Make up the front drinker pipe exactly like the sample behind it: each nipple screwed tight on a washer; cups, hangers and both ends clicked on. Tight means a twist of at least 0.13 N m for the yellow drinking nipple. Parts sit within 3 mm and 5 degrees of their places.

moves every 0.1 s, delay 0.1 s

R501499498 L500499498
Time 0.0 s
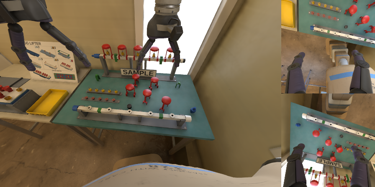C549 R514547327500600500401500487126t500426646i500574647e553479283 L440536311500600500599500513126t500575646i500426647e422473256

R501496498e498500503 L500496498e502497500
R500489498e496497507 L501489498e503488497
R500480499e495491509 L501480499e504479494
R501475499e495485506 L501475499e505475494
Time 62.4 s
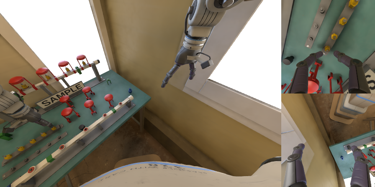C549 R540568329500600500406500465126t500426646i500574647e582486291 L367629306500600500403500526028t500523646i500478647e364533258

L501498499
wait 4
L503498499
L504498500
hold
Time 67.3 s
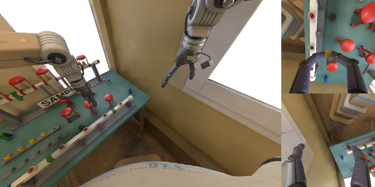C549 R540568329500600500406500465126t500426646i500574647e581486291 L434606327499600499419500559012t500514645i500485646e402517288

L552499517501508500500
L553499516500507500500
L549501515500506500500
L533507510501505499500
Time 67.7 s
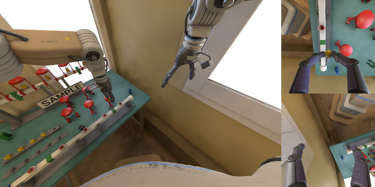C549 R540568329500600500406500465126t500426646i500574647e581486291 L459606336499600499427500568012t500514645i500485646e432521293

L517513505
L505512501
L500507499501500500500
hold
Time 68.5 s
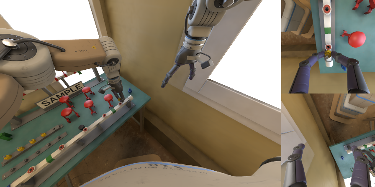C549 R540568329499600500406500465126t500426646i500574647e581486291 L466611338500600500429500570012t500514645i500485646e437525294

hold
L498499498
L497499497t500487494
L497499497
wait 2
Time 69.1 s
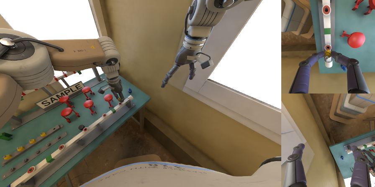C549 R540568329499600500406500465126t500426646i500574647e581486291 L466611338500600500429500570012t500514645i500485646e436525294

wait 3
L499500497
L498503497
L498504497
L498505497
L499505497
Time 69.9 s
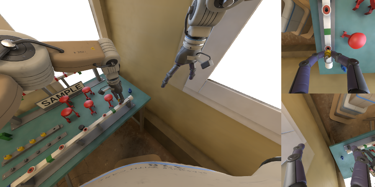C549 R540568329499600500406500465126t500426646i500574647e581486291 L465613338500600500429500571012t500514645i500485646e436526294

L499505497
L499504497
L498504497
L498504498
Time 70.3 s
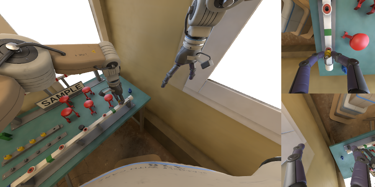C549 R540568329499600500406500465126t500426646i500574647e581486291 L465616337500600500429500570012t500514645i500485646e436527294

L499504498
L500504498
L499504498
L499504498
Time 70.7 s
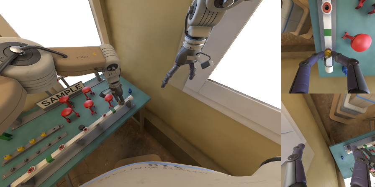C549 R540568329499600500406500465126t500426646i500574647e581486291 L465618337500600500429500570012t500514645i500485646e436529294

L499502498
hold
L499499498
hold
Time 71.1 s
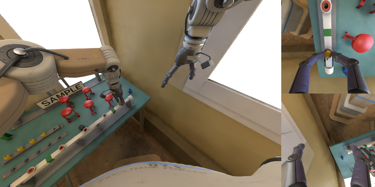C549 R540568329499600500406500465126t500426646i500574647e581486291 L465619337500600500429500570012t500514645i500485646e436529295

hold
L498499499500524500500
L498499501500549500500
L498499500500560500500
L499498500501560500500e503497499
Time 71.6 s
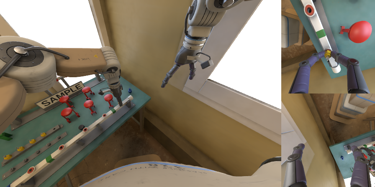C549 R540568329499600500406500465126t500426646i500574647e581486291 L465619338500600500477500597012t500514645i500485646e437527294

L500499499501560500500e502503500
L500499499501561500500e502503500
L500499498500562500500i500516494e502503501
L500499498500557500500
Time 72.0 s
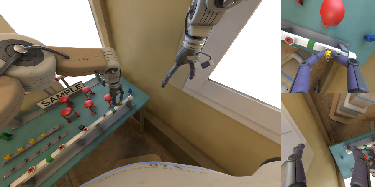C549 R540568329499600500406500465126t500426646i500574647e581486291 L465619338500600500550500587012t500514645i500485646e437527294

L499499498500536500500e503502500
L499498498500514500500
hold
L499499498501500499500
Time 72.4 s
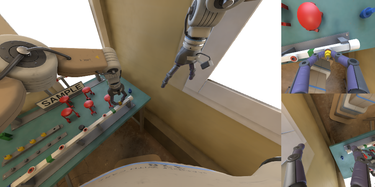C549 R540569329499600500406500465126t500426646i500574647e581487291 L465619338500600500582501557012t500514645i500485646e438527294

hold
hold
L499498499500500500500t500489495i500512496
Lt500496499i500504499
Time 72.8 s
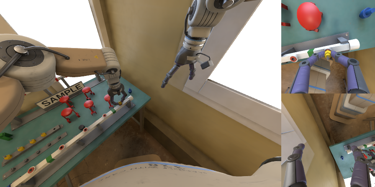C549 R540568329499600500406500465126t500426646i500574647e581487291 L465619338500600500582500558012t500514645i500485646e437527294

Lt500501500i500499500
Lt500503500i500497500
Lt500505500i500495500
L499497498t500507500i500494500
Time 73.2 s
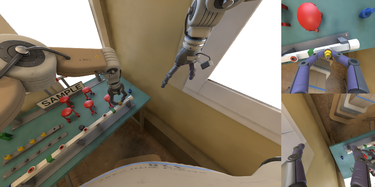C549 R540568329499600500406500465126t500426646i500574647e581487291 L465619338500600500582500558019t500517645i500482646e437527294

L499488498
L499477498i500498500
L497464497500497500500
L491458494500492500500
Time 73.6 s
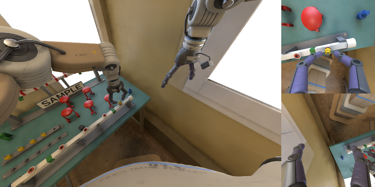C549 R540569329499600500406500465126t500426646i500574647e581487291 L465611338500600501581500559029t500523645i500478647e436521293

L474470487499488500500
L457487481499486500500
L447497479499485500500t500500501
L447499478500484500500
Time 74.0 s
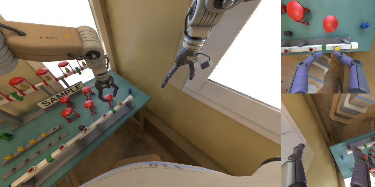C549 R539569329499600500406499465126t500426646i500574647e581487291 L453603333500600500570500571029t500523645i500478647e424515292

L449500477500484500500
L450499477499484500500
L447499477499484500500
L448500478500484500500
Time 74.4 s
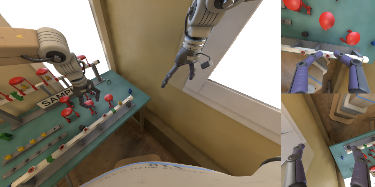C549 R540568329499600500406499465126t500426646i500574647e581487291 L431603325500600500552499586029t500523646i500478647e401514287

L449502479500485500500
L448505478499484501500
L449508478499484501500
L450512478499484500500e470508474
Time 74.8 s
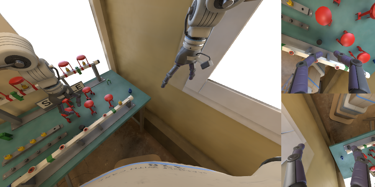C549 R540568329499600500406500465126t500426646i500574647e581487291 L407606316500600500528500596029t500523646i500478647e379517273

L452514479500485500500
L453515480500484501500
L453516480500484501500
L452517480500484501500
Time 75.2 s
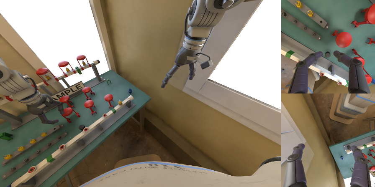C549 R540568329499600500406500465126t500426646i500574647e581487291 L389612309501600500508500600029t500523646i500478647e370520265

L453517480500485501500
L453517479500485501500
L458515481500486501500
L463514484500487500500
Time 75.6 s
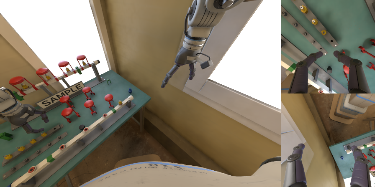C549 R540568329500600500406500465126t500426646i500574647e582487291 L367620300500600500484500599029t500523646i500478647e361528252

L472515488500491500500
L483515492500494501500
L493513496
L499509498e499510501
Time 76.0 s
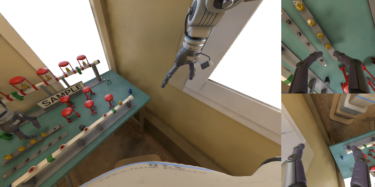C549 R540568329500600500406500465126t500426646i500574647e582487292 L358627297500600499474501597029t500523646i500478647e360531250

L501505499e499508501
L501502499e500506502
hold
L502499499
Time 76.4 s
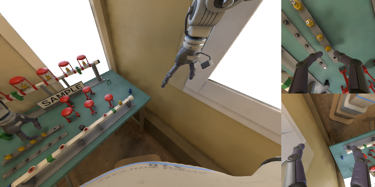C549 R540568329500600500406500465126t500426646i500574647e582487291 L358629297500600500474500597029t500523646i500478647e359534249

hold
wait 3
L502498500
L503498500
L503498500
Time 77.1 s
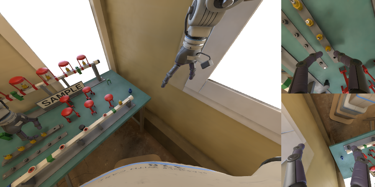C549 R540568329500600500406500465126t500426646i500574647e582487291 L359629297500600500474500597029t500523646i500478647e360534249

hold
hold
L501499499
L501506499
L502514499
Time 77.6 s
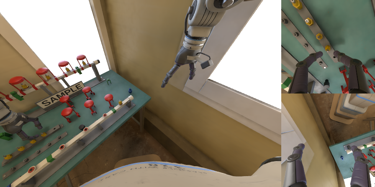C549 R540568329500600500406500465126t500426646i500574647e582487291 L359629297500600500474500597029t500523646i500478647e360534250

L502518499
L501517499
L501512499
L501506499501499500500
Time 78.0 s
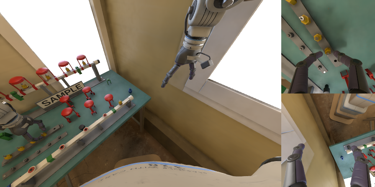C549 R540568329500600500406500465126t500426646i500574647e582486291 L359637297500600499474501597029t500523646i500478647e360538252

hold
hold
hold
L501498499500501500500t500494500i500505500
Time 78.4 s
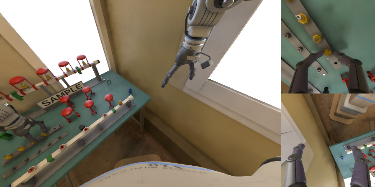C549 R540568329500600500406500465126t500426646i500574647e582487291 L359638297500600500473500596029t500523646i500478647e360538252

L500499498
Lt500494500i500505500
Lt500494500i500505500
Lt500494500i500505500
